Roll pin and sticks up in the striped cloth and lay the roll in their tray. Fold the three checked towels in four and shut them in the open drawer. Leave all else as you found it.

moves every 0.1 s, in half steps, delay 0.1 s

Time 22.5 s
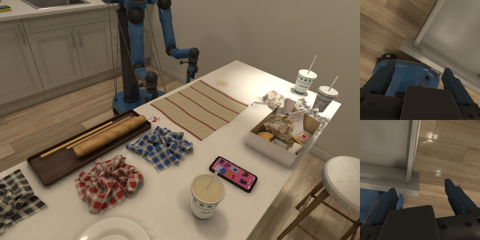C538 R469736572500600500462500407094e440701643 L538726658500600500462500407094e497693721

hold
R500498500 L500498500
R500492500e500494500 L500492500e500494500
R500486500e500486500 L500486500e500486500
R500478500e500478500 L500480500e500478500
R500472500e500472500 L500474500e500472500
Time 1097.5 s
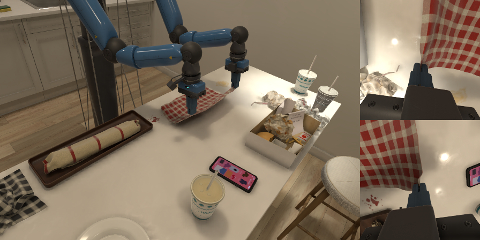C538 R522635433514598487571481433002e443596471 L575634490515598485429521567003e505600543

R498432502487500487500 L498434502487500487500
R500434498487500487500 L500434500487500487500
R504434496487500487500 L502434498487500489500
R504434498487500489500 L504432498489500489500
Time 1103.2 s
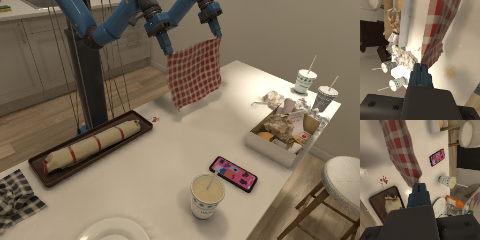C538 R496588457546578457556437446002e414597501 L549588514546577456444564553003e477600571

hold
hold
hold
hold
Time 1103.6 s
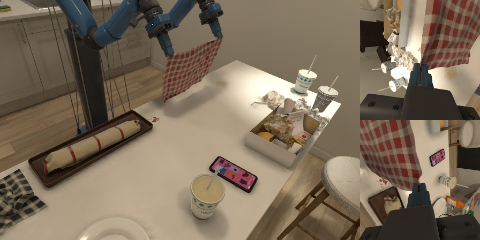C538 R497589456545578457556437446002e415597501 L550588513546577456444564553003e478600571

hold
hold
hold
hold
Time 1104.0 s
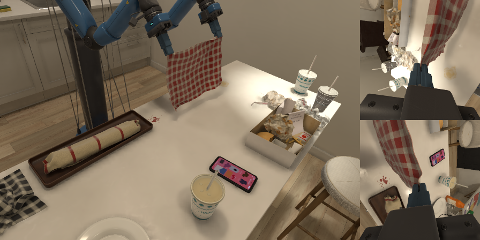C538 R497589456546578457556437446002e414597501 L550588513546577456444564553003e477600571

hold
hold
hold
hold
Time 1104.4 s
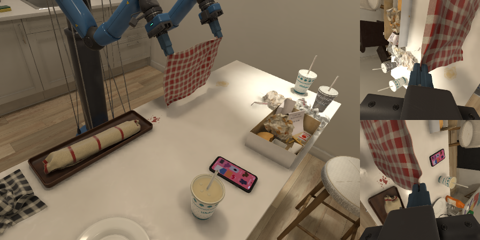C538 R497589456546578457556437446002e414597501 L550588513546577456444564553003e477600571

hold
hold
hold
hold
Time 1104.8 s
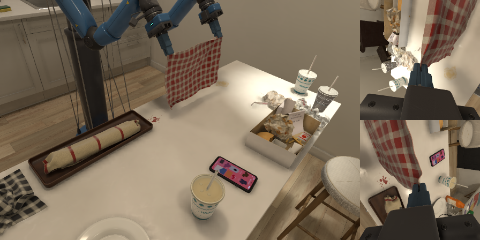C538 R497589456545578457556437446002e414597501 L550588513546577456444564553003e477600571

hold
hold
hold
hold
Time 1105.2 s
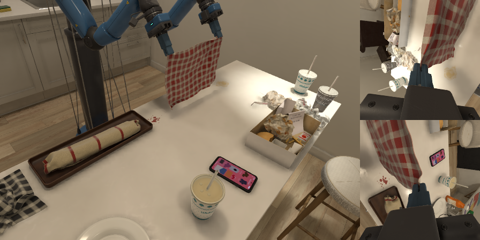C538 R497589456546578457556437446002e414597501 L550588513546577456444564553003e477600571

hold
hold
hold
hold
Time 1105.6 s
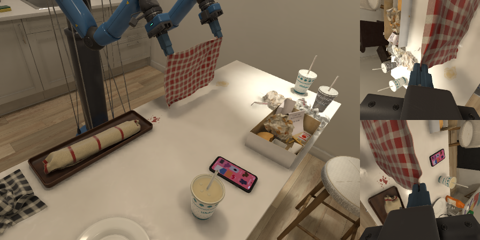C538 R497589456545578457556437446002e414597501 L550588513546577456444564553003e477600571

hold
hold
hold
hold
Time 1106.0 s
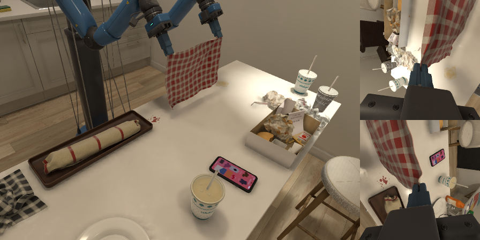C538 R497589456546578457556437446002e414597501 L550588513546577456444564553003e477600571

hold
hold
hold
hold
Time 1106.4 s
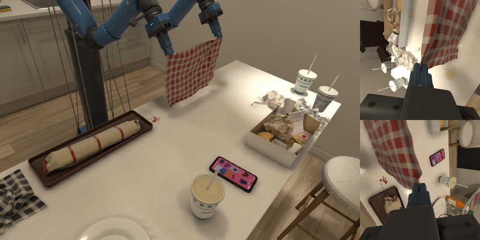C538 R497589456546578457556437446002e414597501 L550588513546577456444564553003e477600571

hold
hold
hold
hold
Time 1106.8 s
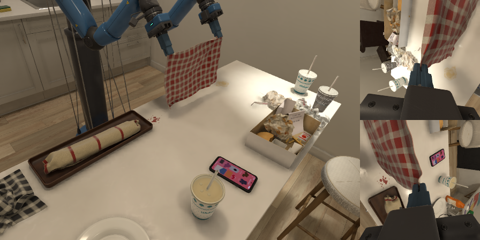C538 R497589456546578457556437446002e414597501 L550588513546577456444564553003e477600571

hold
hold
hold
hold
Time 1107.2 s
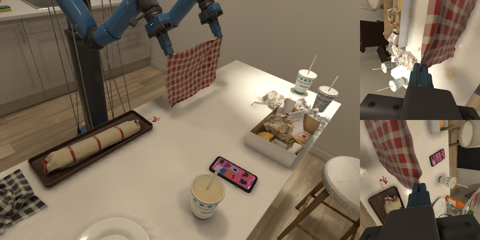C538 R497589456546578457556437446002e414597501 L550588513546577456444564553003e477600571

hold
hold
hold
hold
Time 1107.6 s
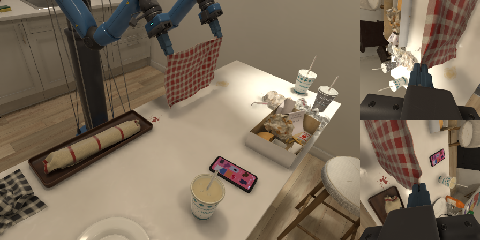C538 R497589456546578457556437446002e414597501 L550588513546577456444564553003e477600571

hold
hold
hold
R508500494 L508502494
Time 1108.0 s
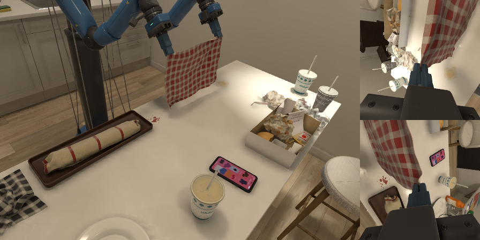C538 R497589456546578457556437446002e414597501 L550588513546577456444564553003e477600571

R515504485502500502500 L515504483502500502500
R525508477504500504500 L525508475
R529512474504500504500 L528514470504500504500
R527516477502500504500 L527516475504500504500
